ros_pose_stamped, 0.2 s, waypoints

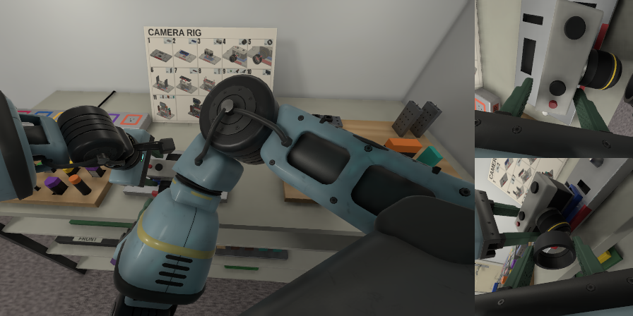R 475 16 58, 92 -29 -27, -39 -58 -71, 56. L 584 2 84, 38 -26 -89, -75 48 -46, 62. Base. Head -27 47. Camera 201 -36 467, 61 -31 -73, -45 -89 0
right_pose: {position: {x: 0.4750, y: 0.0158, z: 0.0585}, orientation: {x: -0.671, y: 0.429, z: -0.584, w: 0.159}}
right_gripper: {position: 0.0556}
left_pose: {position: {x: 0.5837, y: 0.0019, z: 0.0836}, orientation: {x: -0.466, y: 0.853, z: -0.209, w: 0.107}}
left_gripper: {position: 0.0620}
base: {forward: 0.0000, left: 0.0000, turn_left: 0.000}
head: {pan: -0.465, tilt: 0.812}

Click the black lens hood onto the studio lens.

right_pose: {position: {x: 0.4747, y: 0.0161, z: 0.0585}, orientation: {x: -0.670, y: 0.429, z: -0.584, w: 0.159}}
right_gripper: {position: 0.0456}
left_pose: {position: {x: 0.5846, y: 0.0015, z: 0.0806}, orientation: {x: -0.466, y: 0.853, z: -0.208, w: 0.107}}
left_gripper: {position: 0.0220}
base: {forward: -0.0001, left: 0.0001, turn_left: 0.000}
